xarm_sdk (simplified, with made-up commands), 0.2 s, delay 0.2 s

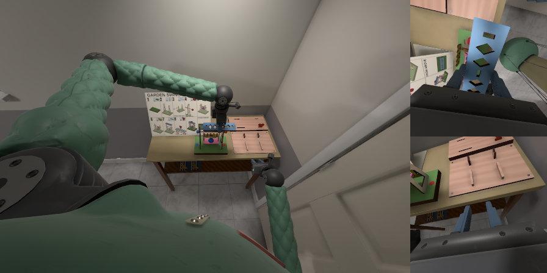R 615 -99 62, 70 32 -64, 42 -91 0, 33. L 640 164 241, 0 0 -100, -92 -39 0, 55. Base. Head 23 52. Camera 129 32 817, 56 24 -79, 39 -92 0
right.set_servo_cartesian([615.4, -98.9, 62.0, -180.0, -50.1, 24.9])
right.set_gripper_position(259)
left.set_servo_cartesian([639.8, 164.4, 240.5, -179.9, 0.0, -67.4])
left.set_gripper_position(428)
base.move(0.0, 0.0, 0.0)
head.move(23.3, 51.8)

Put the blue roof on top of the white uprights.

right.set_servo_cartesian([615.6, -98.9, 62.0, -179.9, -50.1, 24.8])
left.set_servo_cartesian([652.9, 215.6, 235.8, -179.9, -0.1, -66.9])
left.set_gripper_position(351)
head.move(23.1, 51.7)
